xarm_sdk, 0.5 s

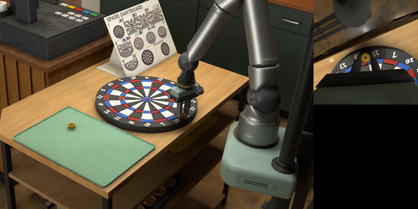R 333 -96 53, 0 0 -100, 61 79 0, 25. Base. Camera 75 1518 1029, 19 -84 -50, -96 -26 7
arm.set_servo_cartesian([332.8, -96.1, 52.8, -179.9, -0.1, 142.3])
arm.set_gripper_position(195)
base.move(0.0, 0.0, 0.0)

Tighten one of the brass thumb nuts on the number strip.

arm.set_servo_cartesian([333.3, -95.8, 52.7, -179.9, -0.1, 75.7])
arm.set_gripper_position(130)
base.move(-0.1, -0.1, 0.0)
